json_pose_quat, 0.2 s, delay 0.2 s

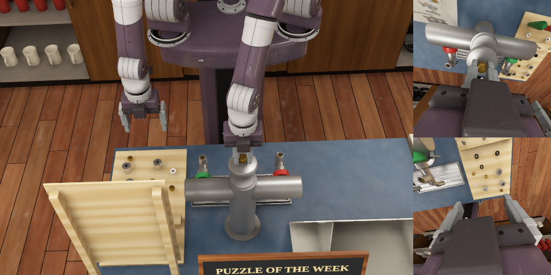R 322 -256 303, -1 0 -100, 0 -100 0, 94. L 449 11 305, 0 1 -100, -1 -100 -1, 23. Base. Camera 1235 -33 1326, -64 -4 -76, 0 100 -5
{"right": {"position": [0.322, -0.256, 0.303], "rotation": [0.000, -1.000, 0.000, 0.004], "gripper": 0.094}, "left": {"position": [0.449, 0.011, 0.305], "rotation": [0.003, -1.000, 0.006, 0.001], "gripper": 0.023}, "base": [0.000, 0.000, 0.000]}

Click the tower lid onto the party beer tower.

{"left": {"position": [0.460, 0.011, 0.302], "gripper": 0.013}}
